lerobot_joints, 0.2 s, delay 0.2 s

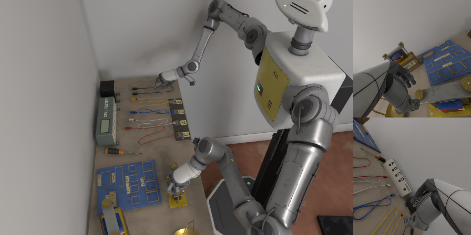R joints 31 89 -88 110 -52 -43 121, 522 -460 133, 48 -24 -84, 86 31 41, 22, tips 14 24 134, 17 77 135, 7 47 80, -11 43 71. L joints 37 53 -73 134 9 -98 104, 505 203 148, 5 2 -100, -94 -34 -5, 38, tips 14 -23 134, 25 -77 135, 6 -77 135, -11 -44 70. Torso joints 916. Base. Camera 591 752 1109, -10 -70 -71, -99 14 0
{"right_j1.pos": 31.2, "right_j2.pos": 88.6, "right_j3.pos": -88.3, "right_j4.pos": 109.8, "right_j5.pos": -52.0, "right_j6.pos": -43.0, "right_j7.pos": 120.7, "right_grip.pos": 21, "right_thumb_x.pos": 14.2, "right_thumb_y.pos": 23.8, "right_thumb_z.pos": 134.2, "right_index_x.pos": 16.7, "right_index_y.pos": 77.2, "right_index_z.pos": 135.2, "right_middle_x.pos": 7.0, "right_middle_y.pos": 46.6, "right_middle_z.pos": 80.3, "right_ring_x.pos": -10.7, "right_ring_y.pos": 43.2, "right_ring_z.pos": 70.9, "left_j1.pos": 36.5, "left_j2.pos": 53.0, "left_j3.pos": -73.2, "left_j4.pos": 134.0, "left_j5.pos": 9.1, "left_j6.pos": -97.8, "left_j7.pos": 103.7, "left_grip.pos": 36, "left_thumb_x.pos": 14.1, "left_thumb_y.pos": -23.3, "left_thumb_z.pos": 133.5, "left_index_x.pos": 25.1, "left_index_y.pos": -77.0, "left_index_z.pos": 135.2, "left_middle_x.pos": 6.4, "left_middle_y.pos": -77.2, "left_middle_z.pos": 134.8, "left_ring_x.pos": -10.8, "left_ring_y.pos": -43.9, "left_ring_z.pos": 70.5, "t1.pos": 916.3, "forward.pos": 0.0, "left.pos": 0.0, "turn_left.pos": 0.0}

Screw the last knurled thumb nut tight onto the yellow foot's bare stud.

{"right_j1.pos": 31.2, "right_j2.pos": 88.6, "right_j3.pos": -88.3, "right_j4.pos": 109.8, "right_j5.pos": -52.0, "right_j6.pos": -43.0, "right_j7.pos": 120.8, "right_grip.pos": 21, "right_thumb_x.pos": 14.5, "right_thumb_y.pos": 23.8, "right_thumb_z.pos": 134.2, "right_index_x.pos": 16.7, "right_index_y.pos": 77.2, "right_index_z.pos": 135.2, "right_middle_x.pos": 6.9, "right_middle_y.pos": 46.6, "right_middle_z.pos": 79.9, "right_ring_x.pos": -10.7, "right_ring_y.pos": 43.2, "right_ring_z.pos": 71.0, "left_j1.pos": 36.5, "left_j2.pos": 52.8, "left_j3.pos": -73.4, "left_j4.pos": 133.7, "left_j5.pos": 9.0, "left_j6.pos": -97.8, "left_j7.pos": 103.7, "left_grip.pos": 37, "left_thumb_x.pos": 13.8, "left_thumb_y.pos": -22.5, "left_thumb_z.pos": 133.8, "left_index_x.pos": 25.1, "left_index_y.pos": -77.0, "left_index_z.pos": 135.2, "left_middle_x.pos": 6.7, "left_middle_y.pos": -78.4, "left_middle_z.pos": 135.0, "left_ring_x.pos": -10.8, "left_ring_y.pos": -42.9, "left_ring_z.pos": 71.9, "t1.pos": 916.4, "forward.pos": 0.0, "left.pos": 0.0, "turn_left.pos": 0.0}
